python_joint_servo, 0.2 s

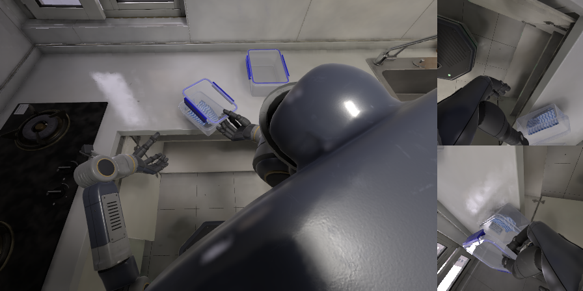R joints -21 -51 45 111 -72 26 -82, 356 -379 928, 96 8 26, 26 3 -96, 0, tips 15 37 123, 21 49 125, 6 49 122, -12 48 121, -28 88 110. L joints -35 19 8 88 26 -80 133, 448 -133 887, 22 -95 -24, 5 -23 97, 96, tips 15 9 124, 21 -103 125, 4 -102 125, -12 -103 122, -28 -100 105. Torso joints 610. Camera 77 -47 1454, 34 -36 -87, -72 -69 0
right.servo_j([-0.372, -0.883, 0.789, 1.942, -1.251, 0.460, -1.433])
right.gripper.move(0.000)
right.move_thumb(0.015, 0.037, 0.123)
right.move_index(0.021, 0.049, 0.125)
right.move_middle(0.006, 0.049, 0.122)
right.move_ring(-0.012, 0.048, 0.121)
right.move_little(-0.028, 0.088, 0.110)
left.servo_j([-0.619, 0.335, 0.134, 1.536, 0.461, -1.403, 2.314])
left.gripper.move(0.096)
left.move_thumb(0.015, 0.009, 0.124)
left.move_index(0.021, -0.103, 0.125)
left.move_middle(0.004, -0.102, 0.125)
left.move_ring(-0.012, -0.103, 0.122)
left.move_little(-0.028, -0.100, 0.105)
torso.move(0.610)

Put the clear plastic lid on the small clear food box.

right.servo_j([-0.496, -0.947, 0.864, 1.906, -1.266, 0.492, -1.319])
right.move_thumb(0.018, 0.069, 0.107)
right.move_index(0.019, 0.027, 0.113)
right.move_middle(0.005, 0.043, 0.118)
right.move_ring(-0.012, 0.045, 0.120)
right.move_little(-0.027, 0.088, 0.110)
left.servo_j([-0.661, 0.455, 0.106, 1.378, 0.442, -1.348, 2.336])
left.move_ring(-0.013, -0.103, 0.122)
left.move_little(-0.028, -0.102, 0.104)
